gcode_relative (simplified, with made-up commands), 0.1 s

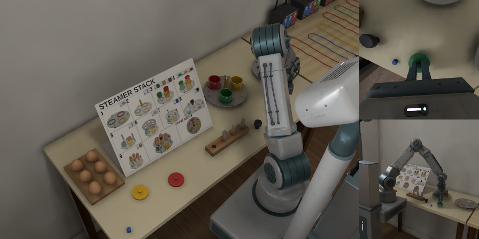R 314 -378 42, 0 -1 -100, 54 -84 1, 11. Base. Camera -162 700 1187, 46 -48 -75, -72 -70 0

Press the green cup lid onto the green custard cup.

G91 G1 X16.8 Y10.8 Z7.9 A0.0 B0.0 C0.0 S0.0
